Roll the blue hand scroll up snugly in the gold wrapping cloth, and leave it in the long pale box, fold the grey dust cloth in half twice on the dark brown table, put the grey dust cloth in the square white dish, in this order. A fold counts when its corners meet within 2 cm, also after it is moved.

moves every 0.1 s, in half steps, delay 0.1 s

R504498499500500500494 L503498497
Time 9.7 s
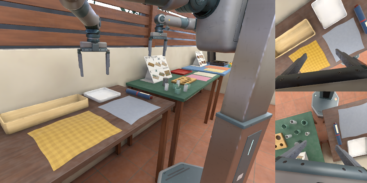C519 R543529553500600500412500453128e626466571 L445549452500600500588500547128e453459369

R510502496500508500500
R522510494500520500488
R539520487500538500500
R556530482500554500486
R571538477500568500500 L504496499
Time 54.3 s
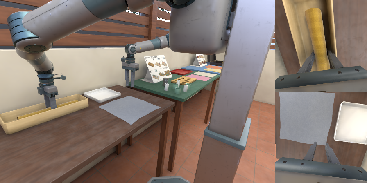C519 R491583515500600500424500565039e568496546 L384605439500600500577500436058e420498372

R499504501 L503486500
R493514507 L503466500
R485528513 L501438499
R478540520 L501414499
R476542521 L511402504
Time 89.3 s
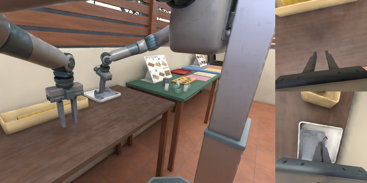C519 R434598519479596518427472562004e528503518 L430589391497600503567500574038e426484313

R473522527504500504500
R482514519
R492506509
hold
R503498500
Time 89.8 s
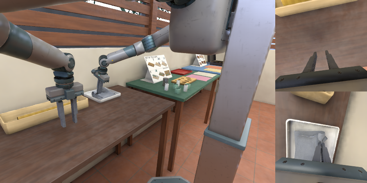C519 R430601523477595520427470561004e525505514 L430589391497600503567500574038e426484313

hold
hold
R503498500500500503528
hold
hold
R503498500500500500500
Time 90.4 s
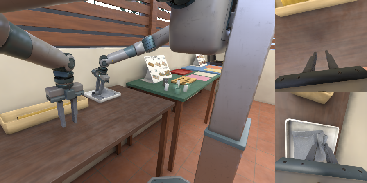C519 R430601523476595520427469561032e525505514 L430589391497600503567500574038e426484313

R501488501
R499472501
R501450499499500499509
R510434491496500496500
R531430472489500488530
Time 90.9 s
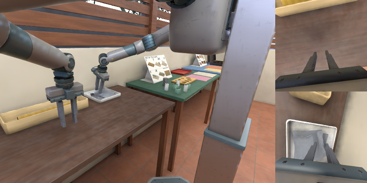C519 R429596523477595519427470562041e525502517 L430589391497600503567500574038e426484313

R557438447481500479500
R578450425478500472522
R586456416476500470500
R580464424478500472510
R566472439480500478500
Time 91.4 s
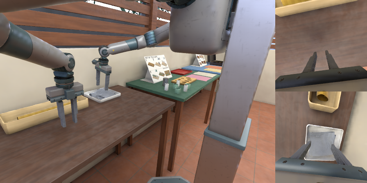C519 R442585510493600506424490564100e528496523 L430589391497600503567500574038e426484313

R546480459485500484500
hold
hold
hold
hold
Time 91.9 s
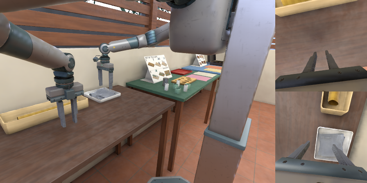C519 R448583505500600500424500565100e529496524 L430589391497600503567500574038e426484313

hold
R505502503500486500497 L499496520
R508506509500472500493 L493496543
R512512516500452500500 L487494579
R513516523500436500495 L481494605497498500500
R514520525500424500500 L477492625e464524620
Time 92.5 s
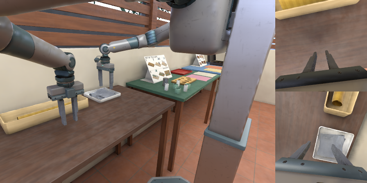C519 R449584506500600500414500551088e530496525 L429589398497600503567500574038e423487322

R515520526500418500495 L476492633499496499500
R515522526500418500500 L476490636499498499500
R515520526499416501495 L476490636499498499500
R517520528501416501500 L476490636499498499500
R517522528501416501496 L475490637499498499500
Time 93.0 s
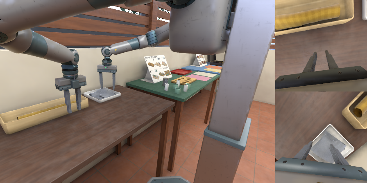C519 R451589511500600500400500496078e532496526 L423588425499600501566500575038e418491347

R515520526501418501500 L475492634499498499500
R516520524500422500500 L477492625e503508628
R513516521500434500500 L481492602500498500500e506504607
R510512515500450500500 L487492579e506500583
R508506509500470500500 L494496545
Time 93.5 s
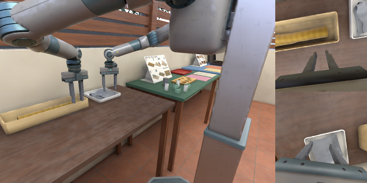C519 R453593517500600500416500445074e533496528 L418587450500600500565500576038e418493370

R505502503500486500497 L497496521
hold
hold
hold
hold
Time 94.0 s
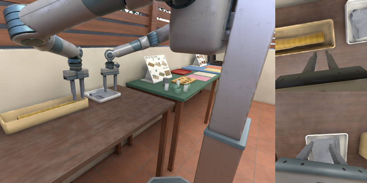C519 R454594517500600500422500437071e534496528 L417587454500600500565500576038e418493373

L503498500
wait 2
R504512496499498501500
R507528493497494505500
R509544492
R510546494497494505500
R507542493
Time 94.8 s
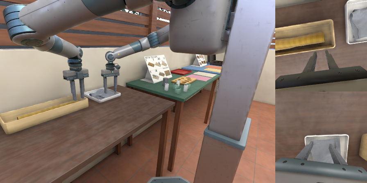C519 R455599517498600499423498436071e535500527 L418587454500600500565500576038e418493373

R504534496
R503522497
hold
hold
R501502499500500500500
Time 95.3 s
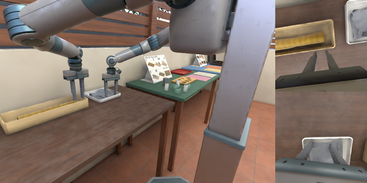C519 R455604516497600498424497435071e535502525 L418586454500600500565500576038e418493373

hold
hold
hold
R500502494500498500500
R498502491500496500510
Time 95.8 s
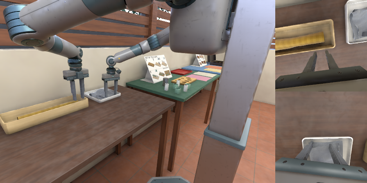C519 R455604516498600498424497435071e535502525 L418587454500600500565500576038e418493373

R495502488
R494502487500494500511
R492502485
R492502485500494500511
R492502485
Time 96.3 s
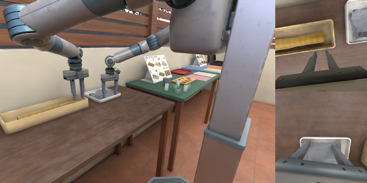C519 R453604514498600499427498432102e532502523 L418587454500600500565500576038e418493373

R494502487500496500509
hold
R499502493
hold
hold
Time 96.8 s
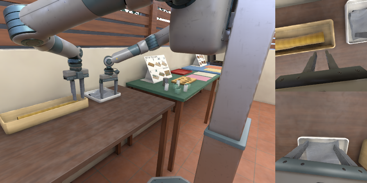C519 R452604512498600499428498431111e531502522 L418587454500600500565500576038e418493373

hold
R503488497
R503472497
R501448499
R501428499
R503422500
R506430500
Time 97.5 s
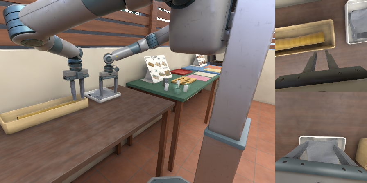C519 R451597512498600499428498431111e532497526 L417587454500600500565500576038e418493373

R504454499
hold
hold
R503496500
hold
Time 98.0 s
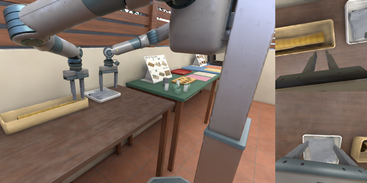C519 R452589512498600499428498431111e533494528 L417587454500600500565500576038e418493373

hold
R489500521504500504481 L490498509
R472504544511502509460 L475498523
R447508579520504517460 L455498540
R430512602526504523460 L445498549
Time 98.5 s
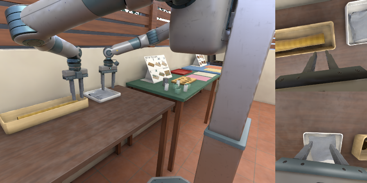C519 R448590518494600503427498431067e532494527 L414587457500600500565500576038e419493376

R420512618531504526460 L446498548
R420512618531504526463 L457498538
R433508602528504523500 L475496523
R448504578522502518500
R470500548
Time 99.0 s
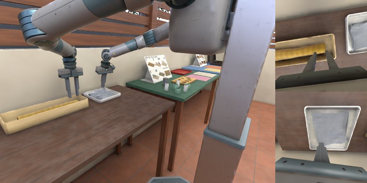C519 R433593540480595522426500433000e526495521 L406587465500600500565500576038e421493384

R487498522508500506500
hold
hold
hold
R503512500
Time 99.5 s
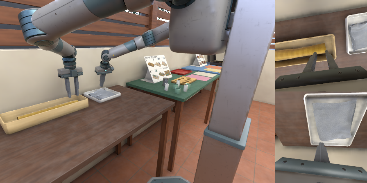C519 R431593543477594526426500433000e525496520 L406586465500600500565500576038e421493384

R504524502
R507534502
R510532505
R512526508
R516522512
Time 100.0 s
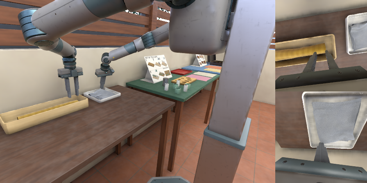C519 R432599544477594525426500433000e525499517 L405587465500600500565500576038e421493384

R518518514 L503498500
R516516515
R513514512
R512512511
R510508505
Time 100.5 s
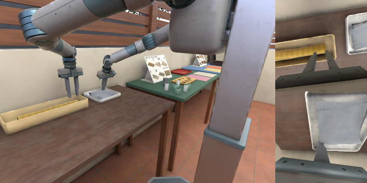C519 R434603546477594525426500433000e526502517 L406587465500600500565500576038e421493384

R507500502
R506484500
R506468498
R509452495
R512442487499500499527
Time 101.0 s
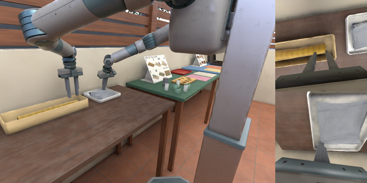C519 R435600546477594526426500433000e527500520 L405587465500600500565500576038e421493384

R519432464492498494500
R524430433485496486540
R527430407479494479536
R528436387475492474540
R528440384472492474533
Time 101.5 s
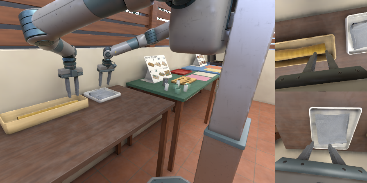C519 R438587534485598516427500431086e529491526 L406587465500600500565500576038e421493384

R528446387472492474524
R523454405476494479500
R517466426481496482500
R514478456
hold
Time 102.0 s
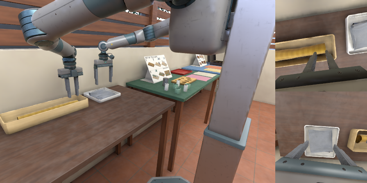C519 R442579516499600501430500429110e525487524 L405587465500600500565500576038e421493384

hold
hold
hold
R519490488 L514484485500500500509
R537480475 L526468472500500500527
R562466458 L545446452e479470446
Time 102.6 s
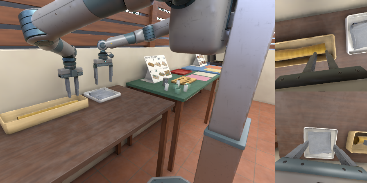C519 R443578515500600500430500429110e527486526 L406586464500600500565500576062e420492382

R583454446 L562430437500498500517
R593448436 L571420426
R596448436 L573420425499500499508
R583456446 L561430436
R565468459 L547446450
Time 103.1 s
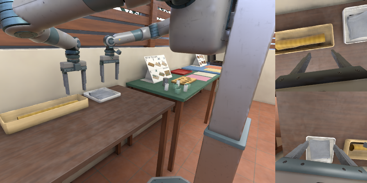C519 R459569503499600501430500429110e538481536 L418572451499600501564500577090e415485366

R540482473 L527468471499500499500
L515484484
hold
L504496499
hold
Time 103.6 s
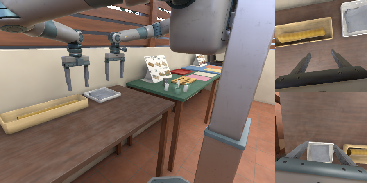C519 R465566499500600500430500429110e540481538 L422567446500600500565500576090e415483362

hold
hold
hold
R503498500
hold
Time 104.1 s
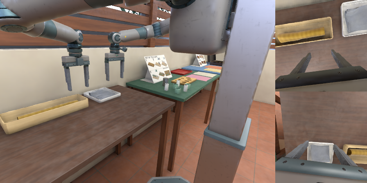C519 R466566499500600500430500429110e540481538 L422567446500600500565500576090e415483362

hold
hold
hold
hold
hold
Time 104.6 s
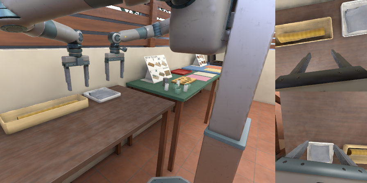C519 R466566499500600500430500429110e540480538 L422567446500600500565500576090e415483362

done
